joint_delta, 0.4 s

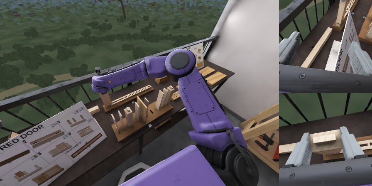R joints 119 10 58 88 57 58 67, 638 25 1045, 70 11 -71, 15 -99 -1, 55. L joints 125 98 74 102 111 80 -82, 490 396 1178, 52 -69 -49, -84 -53 -15, 94. Torso joints 767. Base. Camera 123 -31 1482, 62 -27 -73, -40 -92 0

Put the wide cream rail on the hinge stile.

R493493493499487500511490 L500499500500500499500500
